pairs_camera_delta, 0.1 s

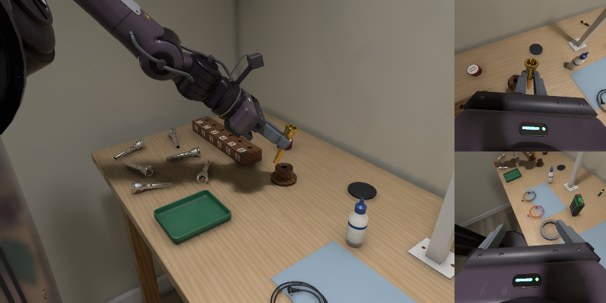R 188 180 131, -21 16 97, 97 -7 22, 110. L 109 -23 688, 78 52 35, 6 50 -87, 13. Camera 443, -3 -87 -49

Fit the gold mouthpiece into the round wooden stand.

R: position x=+0 y=+0 z=+0 rotation rx=+0.1 ry=+0.0 rz=+0.0 | L: position x=+4 y=-4 z=+19 rotation rx=-0.1 ry=+4.5 rz=-8.0 grip=-13
